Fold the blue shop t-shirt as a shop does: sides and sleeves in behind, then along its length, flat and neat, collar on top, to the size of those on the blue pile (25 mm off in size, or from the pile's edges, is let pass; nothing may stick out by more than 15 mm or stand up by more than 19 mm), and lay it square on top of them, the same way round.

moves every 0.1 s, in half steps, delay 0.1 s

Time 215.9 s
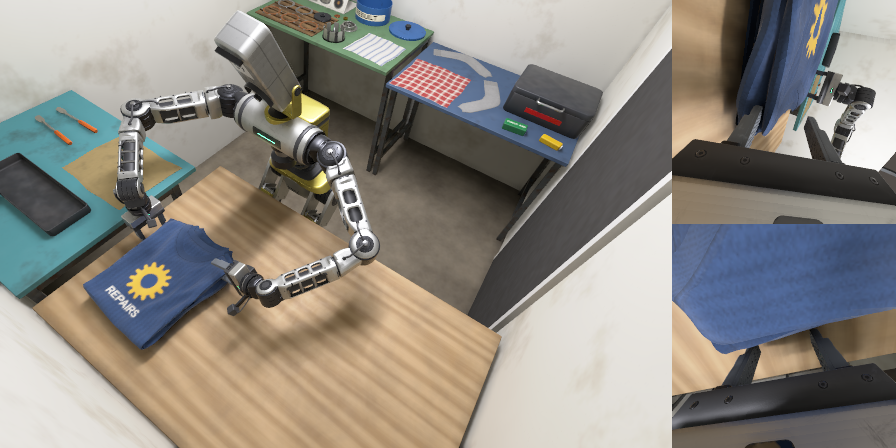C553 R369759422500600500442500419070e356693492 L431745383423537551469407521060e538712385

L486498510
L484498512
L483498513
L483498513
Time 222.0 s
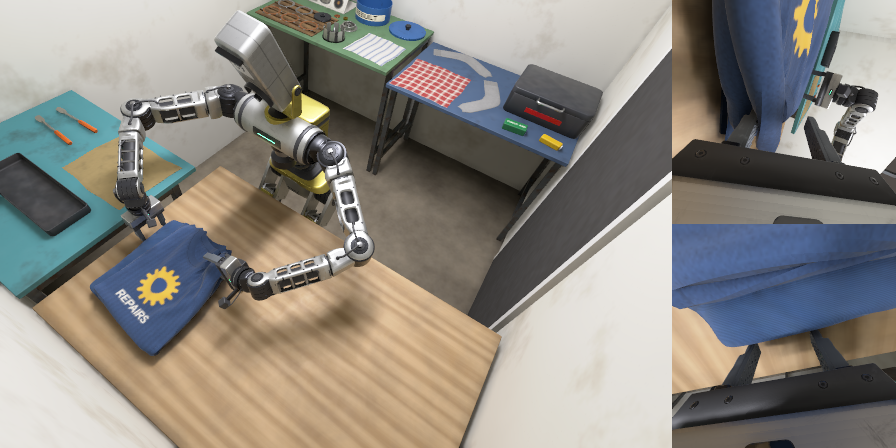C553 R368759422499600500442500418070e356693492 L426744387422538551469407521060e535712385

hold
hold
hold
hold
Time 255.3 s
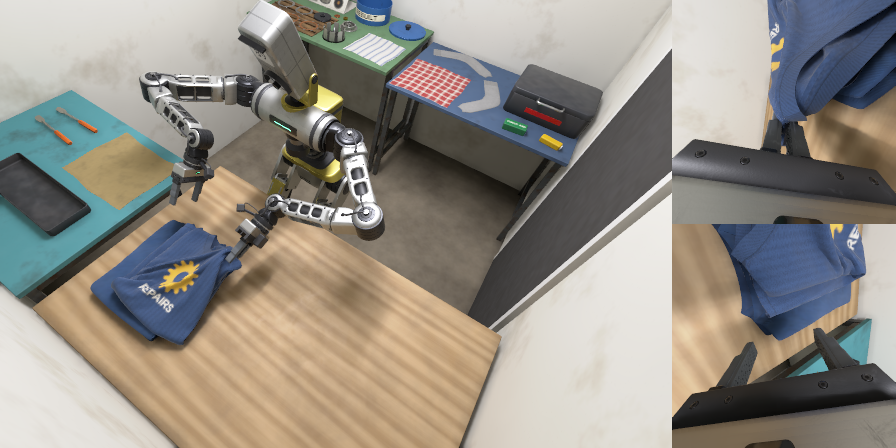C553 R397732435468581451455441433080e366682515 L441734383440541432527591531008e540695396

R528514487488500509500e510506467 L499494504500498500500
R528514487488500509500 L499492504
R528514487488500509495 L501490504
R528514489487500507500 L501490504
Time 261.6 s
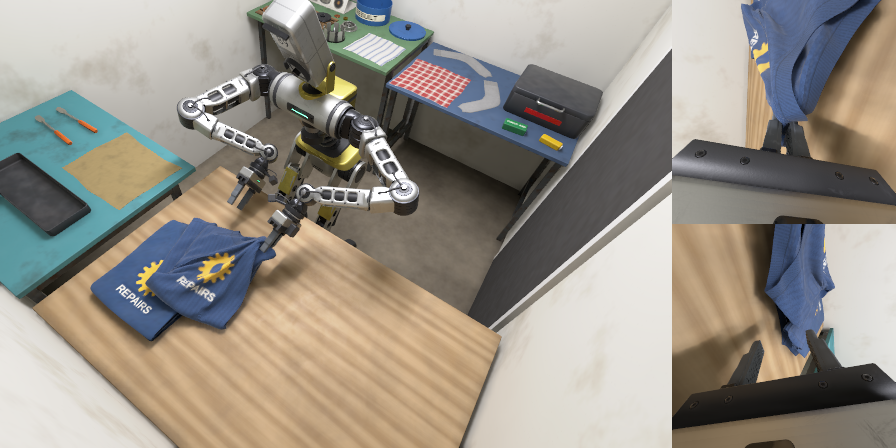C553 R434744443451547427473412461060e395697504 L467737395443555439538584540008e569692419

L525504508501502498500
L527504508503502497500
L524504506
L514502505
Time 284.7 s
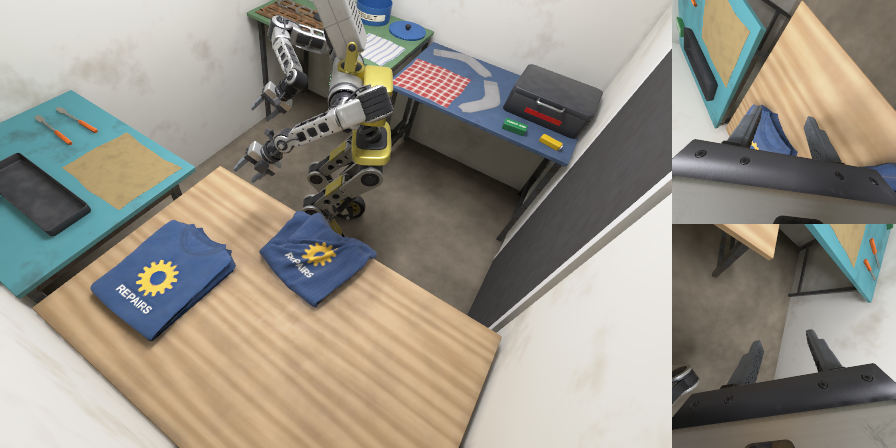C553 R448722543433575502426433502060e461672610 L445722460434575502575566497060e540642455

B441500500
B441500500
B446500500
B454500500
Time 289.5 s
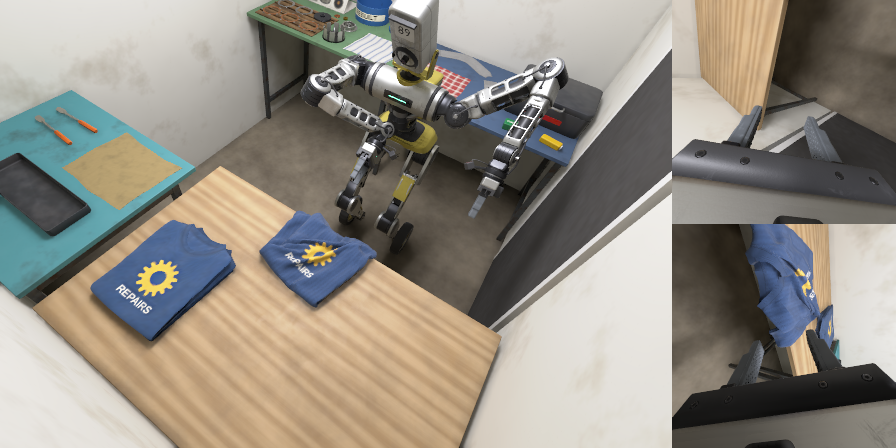C553 R535739475452548427474412460060e498679522 L631722428465575443539567564060e683642510

R459536508484502512500
R461536508484500512500
R460536506483500513500
R458536506483500513500
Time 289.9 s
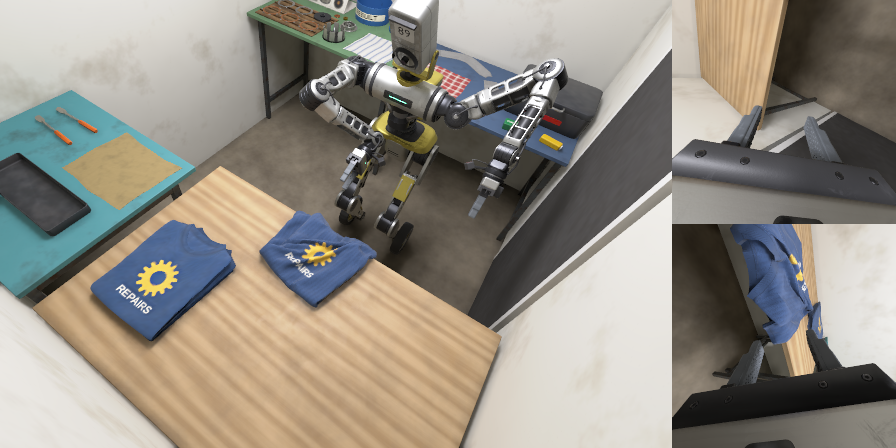C553 R527746477448535422480407470060e498682522 L631722428465575443539567564060e684642511

R461536508484500512500
R461536508484500512500
R460536506483500513500e494546501 Le502500500
R460536506483500513500e481560515 Le497494497
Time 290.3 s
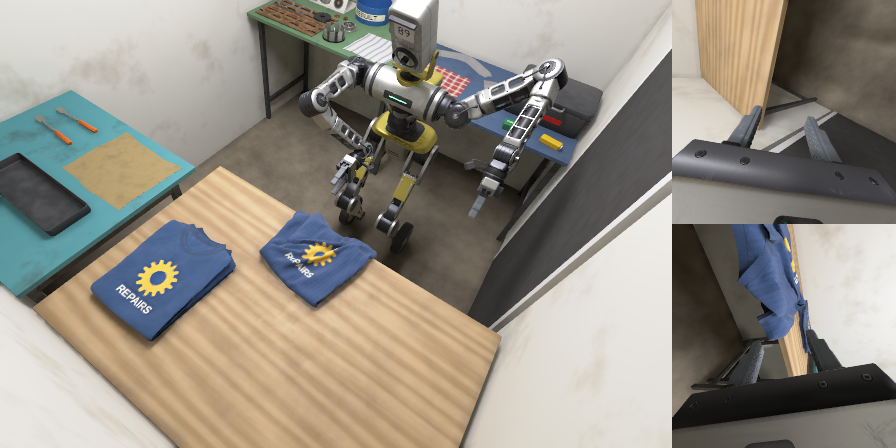C553 R518753478446520418489402483060e497690521 L631722428465575443539567564060e684642511

R463534507484500510500e477562522
R477522506491500506500e482542519
R492508502e494516508
hold
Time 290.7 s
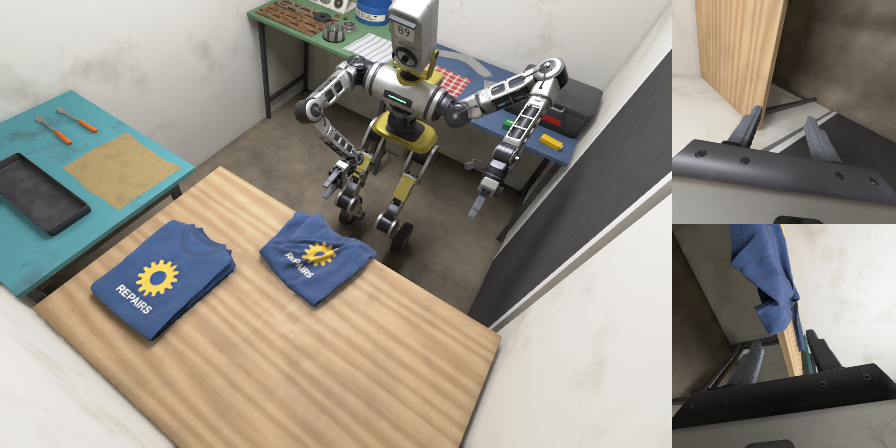C553 R512759479445509417495400493060e493702525 L631722428465575443539567564060e683642510

R500500500500500500500
hold
L500502500
L500508500502500500500
L502516501503502497500e506510492
L505524503503502497500e512516489
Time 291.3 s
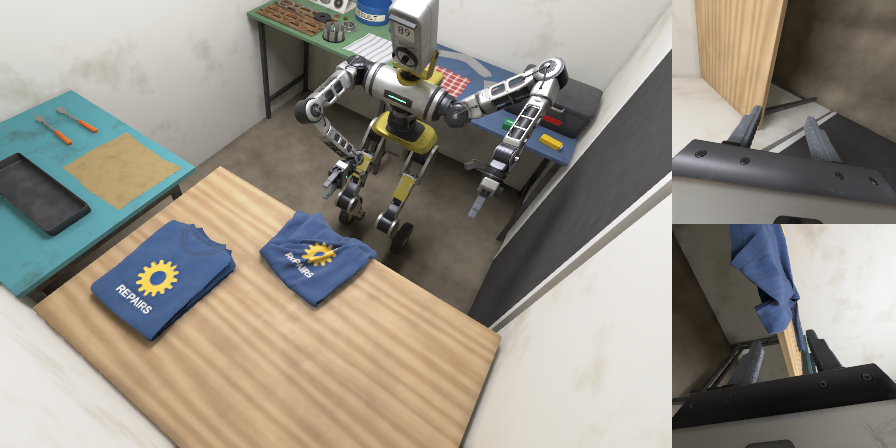C553 R512759479445509417495400493060e493702525 L631723428466575444539566564060e684643509

L505530503505502495500e514520482
L505538505507502494500e515524478
L505546503506504492500e516530473
L507552502506504492500e516536471
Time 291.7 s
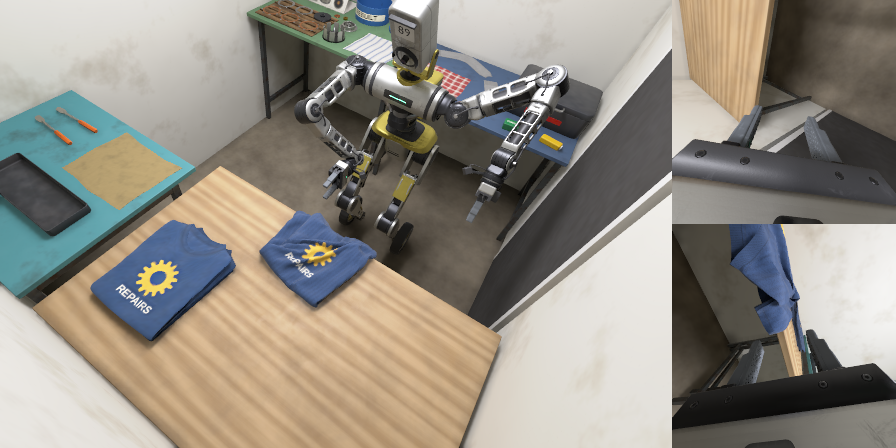C553 R512759479445509417495400493060e493702525 L632730429467579448543562566060e687648505

L507558504506504490500e517540469
L505562503505504488500e518546465
L502564501503504489500e515552461
L500568500501502489500e513558462
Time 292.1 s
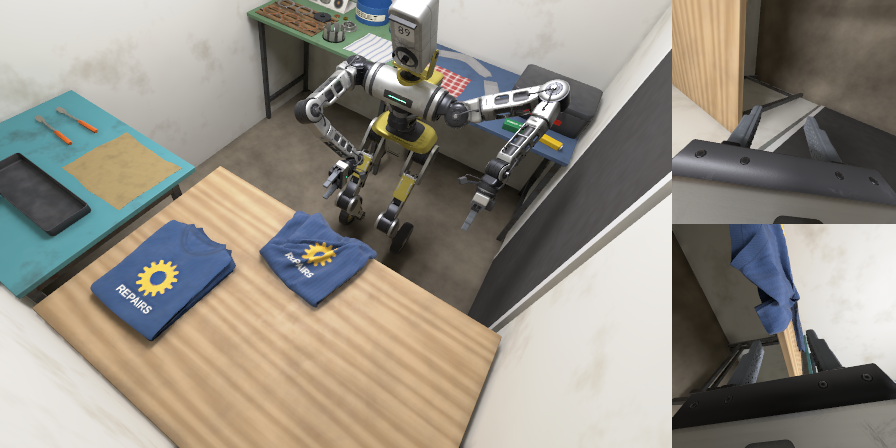C553 R512759479445509417495400493060e493701525 L633741429471583452549556567060e690655499

L496568499499502488500
L489568497495504489500
L482566494492504492500
L473562492488504493500
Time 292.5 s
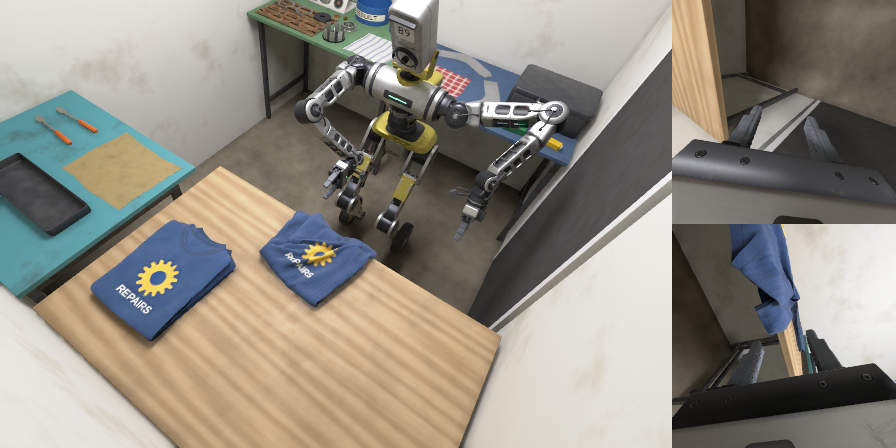C553 R512759479445509417495400493060e493702525 L632757429477585452555552565060e693669490

L467556492486502495500
L459550492483502498500
L449544492480504501500
L437536495477504506500
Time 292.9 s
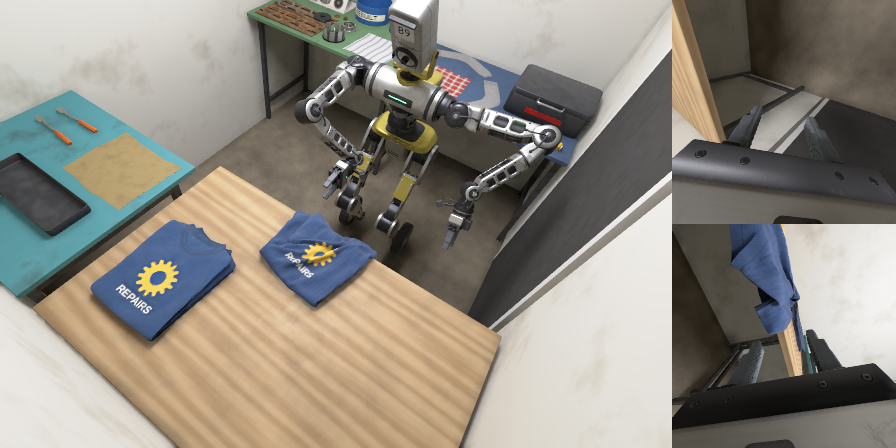C553 R512759479445509417495400493060e493702525 L625769427479580444558556559060e692685482

L430526499476502510500
L424516502475502515500
L419506506474502519500e468572479
L416496511473504523500e463568483
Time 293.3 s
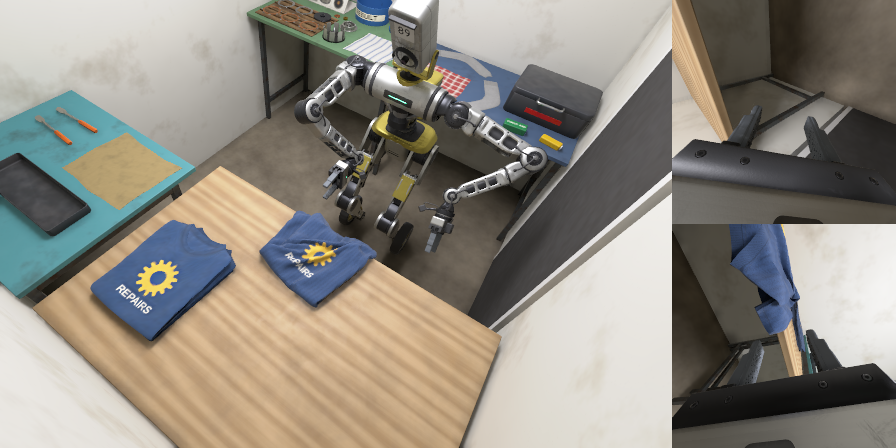C553 R512759479445509417495400493060e493702525 L610775426473568432555569546060e687703476

L413486516474504527500e464564486
L417482521476504529500e463562491
L421474524478504528500e464556495
L427468529481504530500e464550497
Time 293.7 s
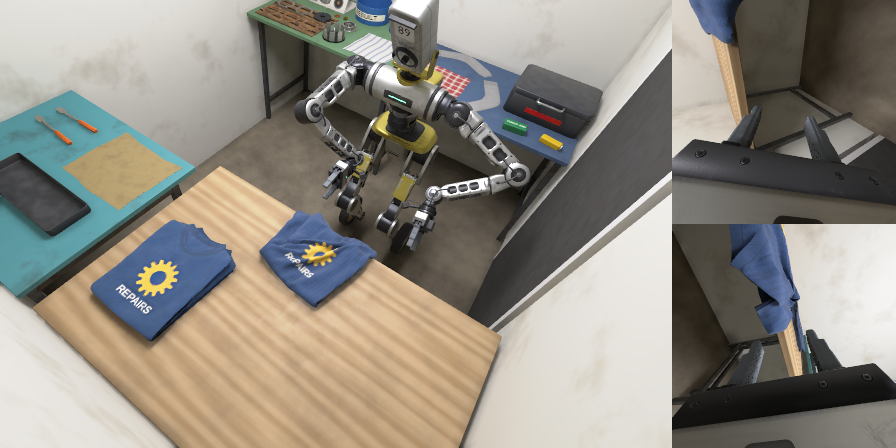C553 R512759479445509417495400493060e493702525 L592773429460547421541586530060e679717473

L434466531483504531500e467546498
L442466531484504529500e467540500
L450468529486504526500e471534501
L459470527487504524500e473528500
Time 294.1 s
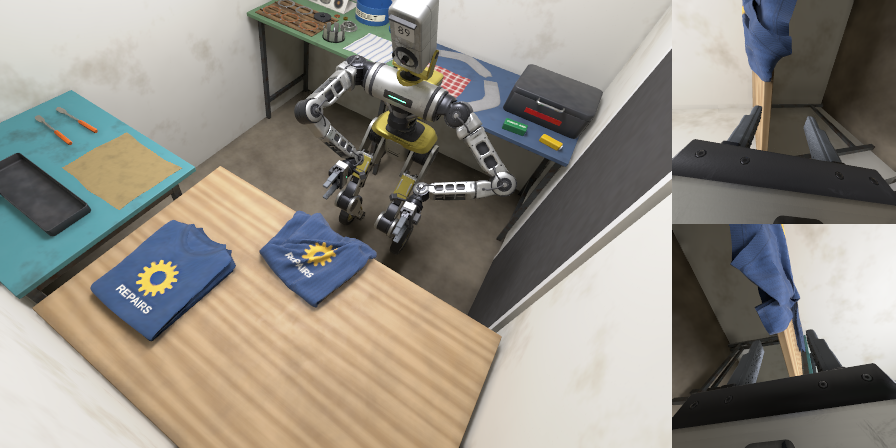C553 R512759478445509417495400493060e493701525 L575765436449523417520597515060e670729472

L467474525490502519500
L476478518494502516500
L483486515497502511500
L491492506498502507500
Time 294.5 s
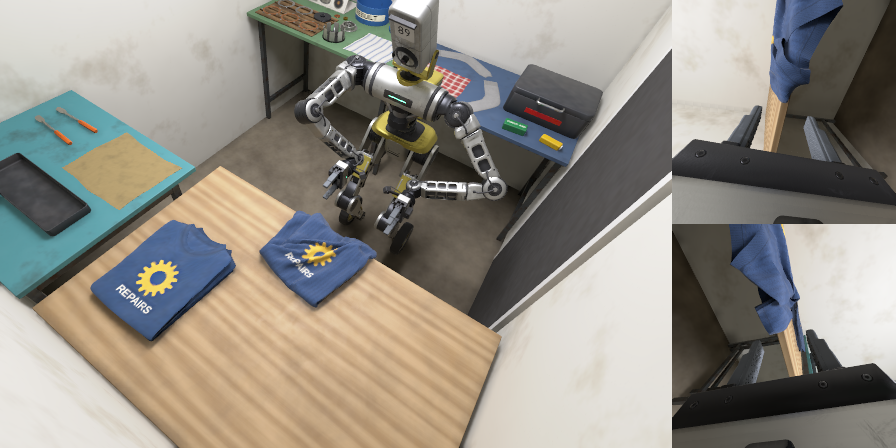C553 R512759479445509417495400493060e493702525 L569760440446511417507599508060e667733472

L497496503
hold
hold
hold
R502502475496500501500e500512502
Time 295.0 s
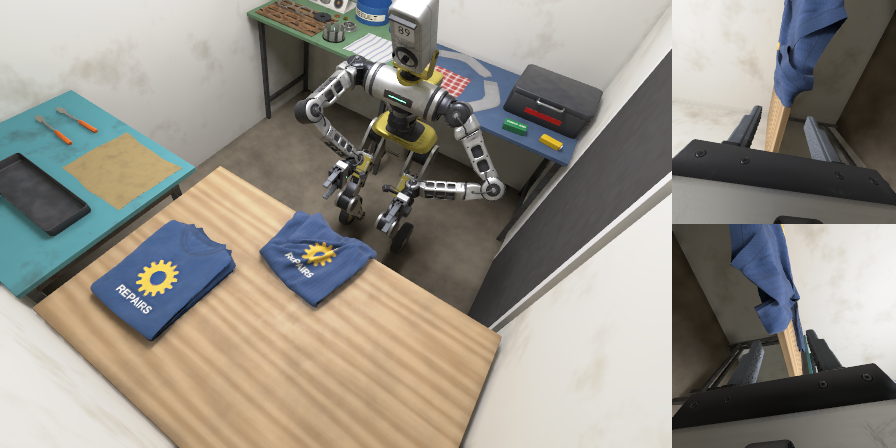C553 R512759479445509417495400493060e493702525 L568759441445508417504600507060e666734473

R504504451495498503500e501522504
R504506443495496503500e503526503
R505506445495494503500e505528503
R505506445493494504500e503530505
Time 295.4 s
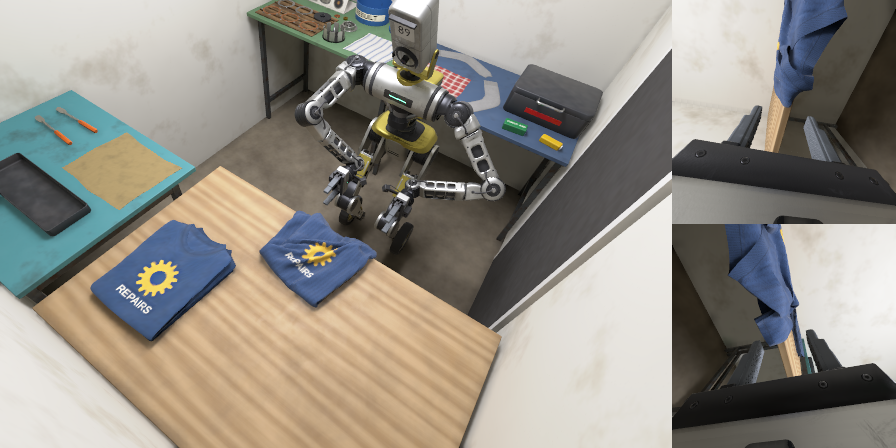C553 R513760470446505416497400496060e493705525 L568759441445509417505600507060e666734473

R503504448493496504500e505530505
R497504455497498503500e498524509
R489502466e489520515
R483500471e487514516
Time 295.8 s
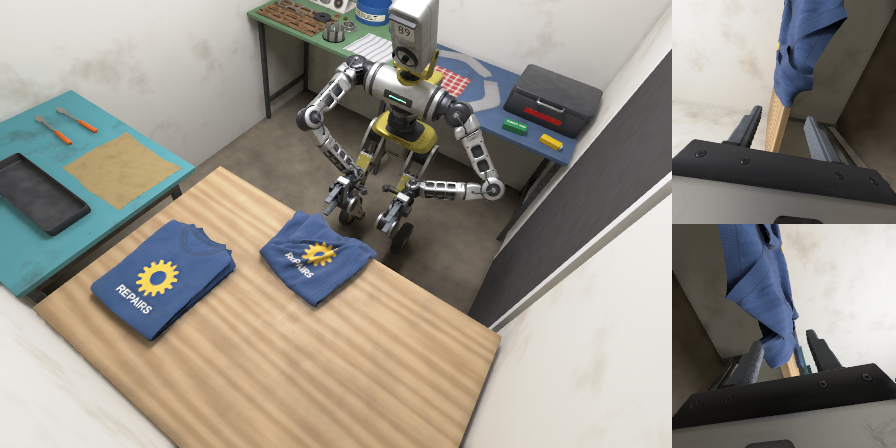C553 R514761459448500415500400500060e494711526 L568759441445509417505600507060e666734473

R483500471500498500497e489516515
R484500469e491518515
R485500473e493518514
R489494482e496508507
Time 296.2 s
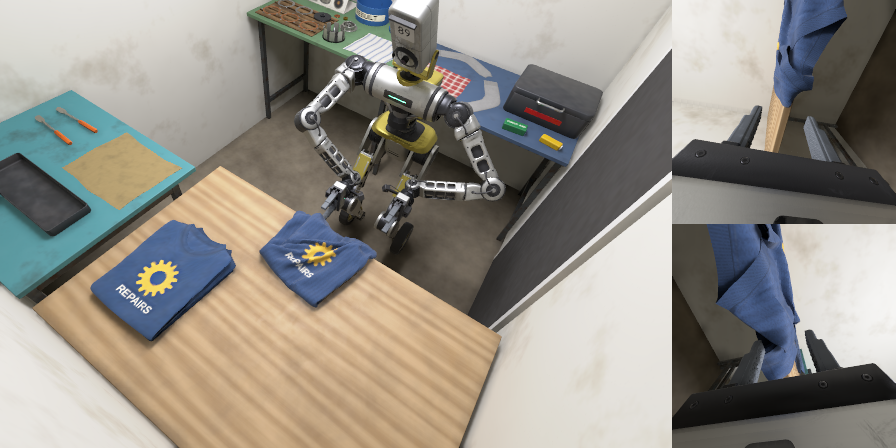C553 R510761452448500414500400500057e492715530 L568759441445509417505600507060e666734473

R494490493500500500495
R497486497
R500486498500500500494
R500486498
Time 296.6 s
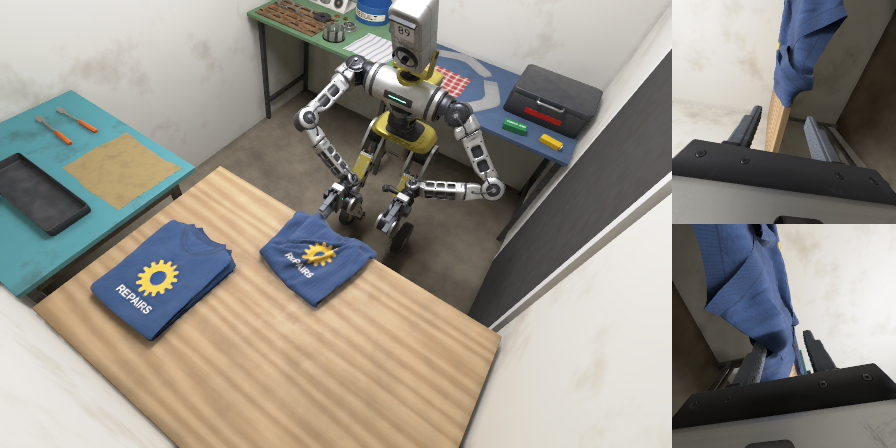C553 R509759450449500414500400500052e491715531 L568759441445509417505600507060e666734473

R497484497500500500494
R497484497
R499486496
R500492498
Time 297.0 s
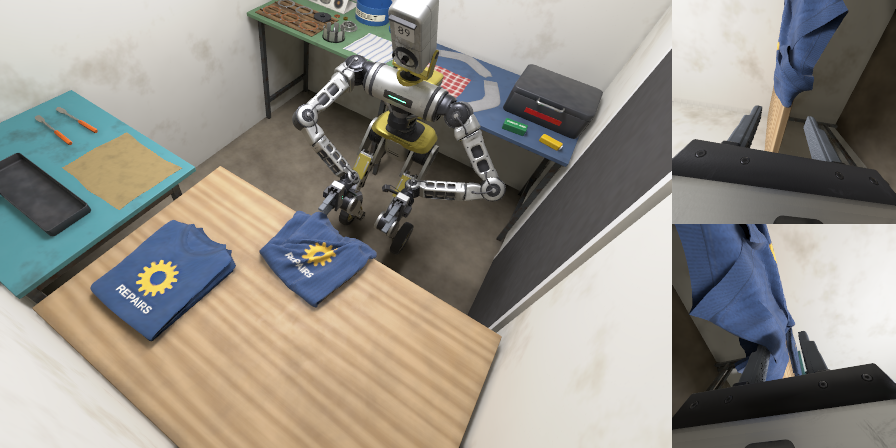C553 R508756449449500414500400500040e490713531 L568759441445509417505600507060e666734473

hold
hold
hold
R497502497500500500497
R494502493
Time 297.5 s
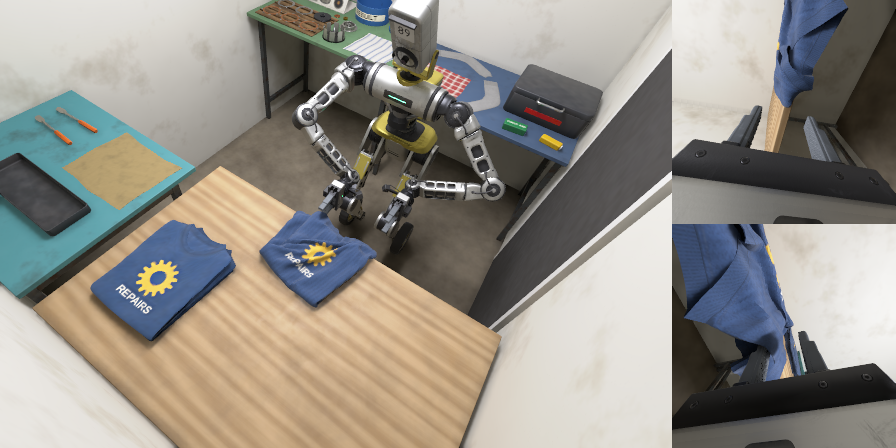C553 R508755449449500414500400500040e489713531 L568759441445509417505600507060e666734473

R493502489
R493502489500500500497
R494502491
R494504491500498500489
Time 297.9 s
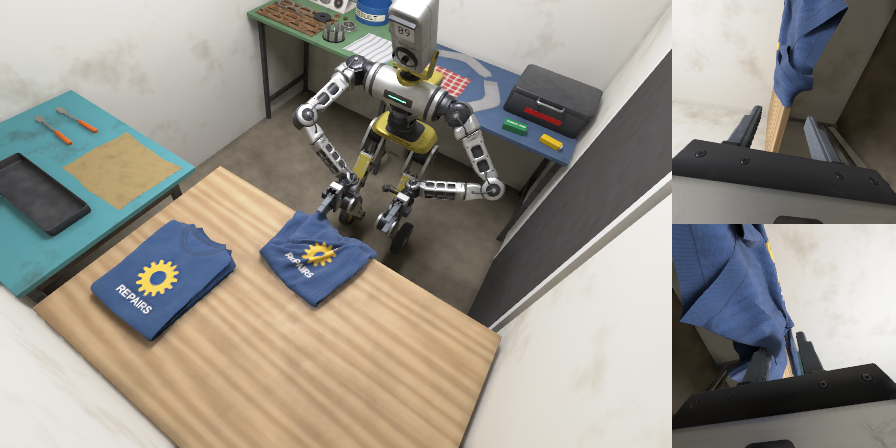C553 R507755447448500414500400500034e490713531 L568759441445509417505600507060e666734473

R499508494
R500512498500500500489
R500512500
R500512500500500500494
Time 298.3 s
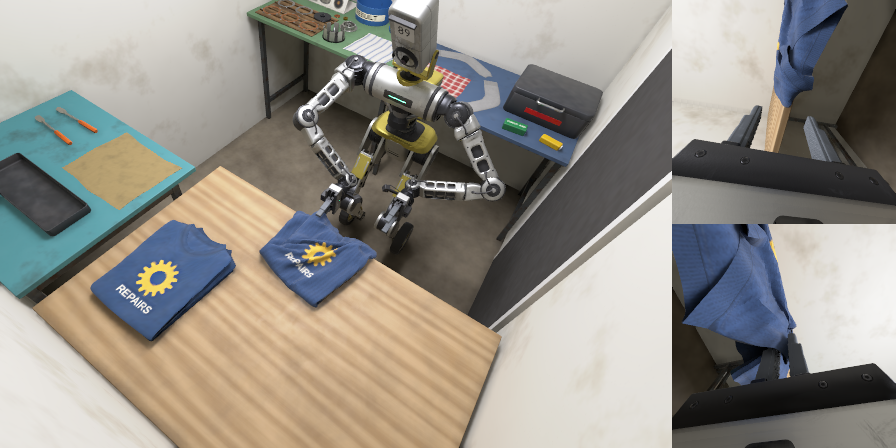C553 R506758446449500414500400500013e490714530 L568759441445509417505600507060e666734473

R500508500500500500494
R500504500
R500504500
hold
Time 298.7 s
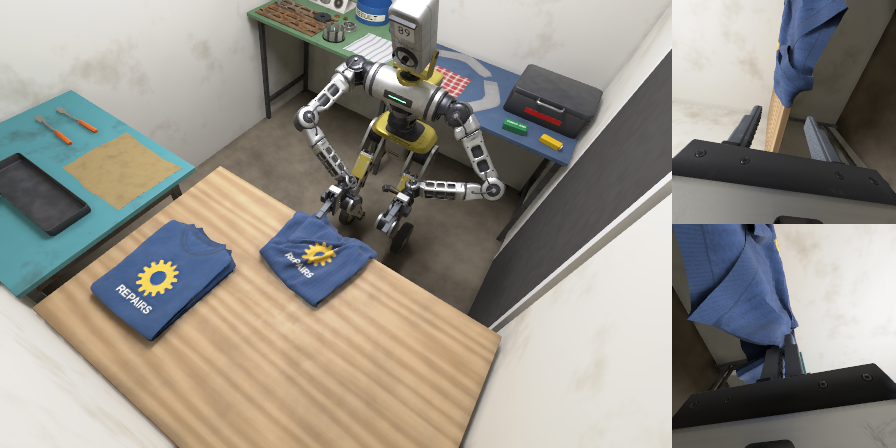C553 R506759446449500414500400500005e491715530 L568759441445509417505600507060e666734473

R500502500
hold
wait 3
R497492503507498496500e490480500
R495484505513498493500
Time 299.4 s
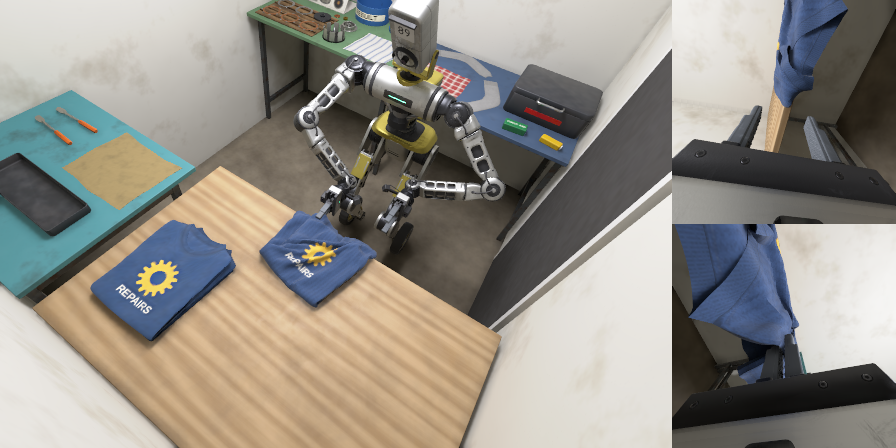C553 R506759446449501414499400500005e491716530 L568759441445509417505600507060e666734473

R495478505516498492500
R495480505516496492500
R495480505515496492500
R495480505514496490500
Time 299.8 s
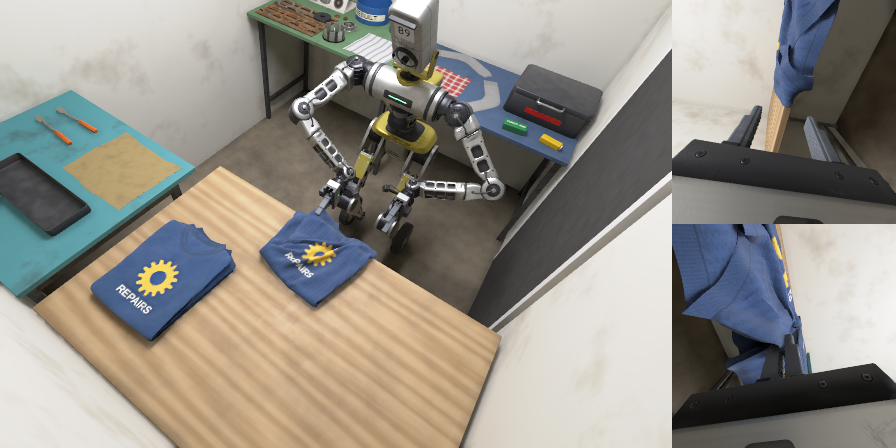C553 R505755447452514414494401488005e486708532 L568759441445508417505600507060e666734473

R495478505514496490500
R495480505515496492500
R495482505515498492500
R493482504515498492500
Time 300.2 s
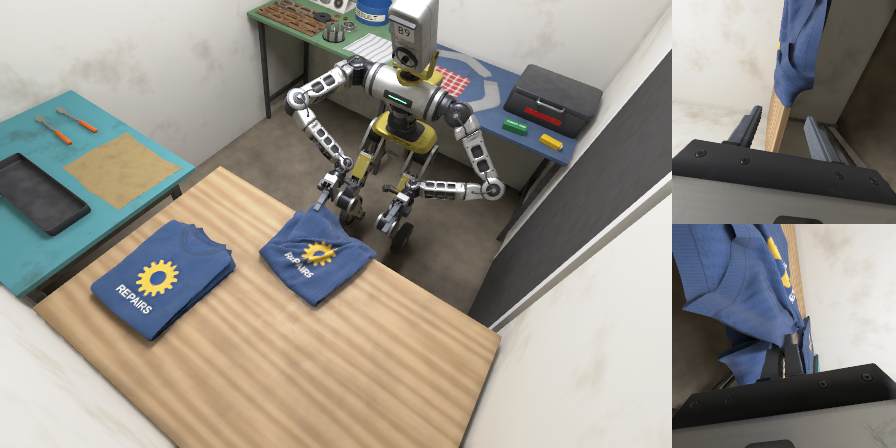C553 R504750448455526414488403477005e481701536 L568759441445508417505600507060e666734473

R491482504515496492500
R489480505515496492500e485460516
R491482504515496492500
R491482504513496493500
